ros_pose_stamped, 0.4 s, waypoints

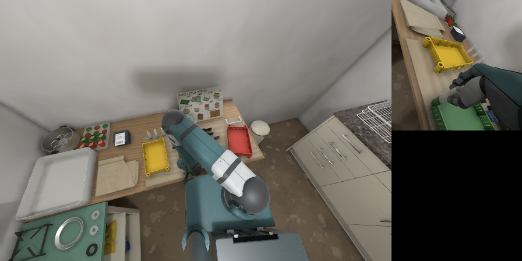R 303 242 120, 0 0 -100, 74 67 0, 13, tips 15 31 124, 25 58 126, 6 61 125. Base. Head -4 58. Camera 8 168 1080, 53 -3 -84, -6 -100 0
pose: {position: {x: 0.3029, y: 0.2419, z: 0.1200}, orientation: {x: -0.404, y: -0.915, z: 0.002, w: 0.001}}
gripper: {position: 0.0135}
thumb: {thumb_x: 0.0147, thumb_y: 0.0311, thumb_z: 0.1245}
index: {index_x: 0.0248, index_y: 0.0584, index_z: 0.1256}
middle: {middle_x: 0.0056, middle_y: 0.0608, middle_z: 0.1252}
base: {forward: 0.0000, left: 0.0000, turn_left: 0.000}
head: {pan: -0.064, tilt: 1.006}

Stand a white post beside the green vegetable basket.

pose: {position: {x: 0.3040, y: 0.2420, z: 0.1181}, orientation: {x: -0.404, y: -0.915, z: 0.001, w: 0.000}}
gripper: {position: 0.0161}
thumb: {thumb_x: 0.0146, thumb_y: 0.0288, thumb_z: 0.1245}
index: {index_x: 0.0246, index_y: 0.0606, index_z: 0.1256}
middle: {middle_x: 0.0056, middle_y: 0.0630, middle_z: 0.1252}
base: {forward: 0.0001, left: 0.0000, turn_left: 0.000}
